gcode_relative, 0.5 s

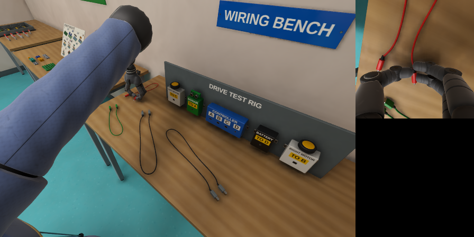R 939 -9 16, 0 -1 -100, -7 -100 1, 1, tips 0 -15 157, 15 5 159, -15 13 161. Base. Camera 178 -563 648, 70 25 -67, 33 -95 -1

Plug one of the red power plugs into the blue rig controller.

G91 G1 X-34.6 Y-55.6 Z21.9 A-1.4 B-1.3 C-21.5 S0.0
M100 (thumb) 0.0 2.6 -1.5
M100 (index) 0.0 -1.8 -1.2
M100 (middle) 0.0 -1.9 -1.5
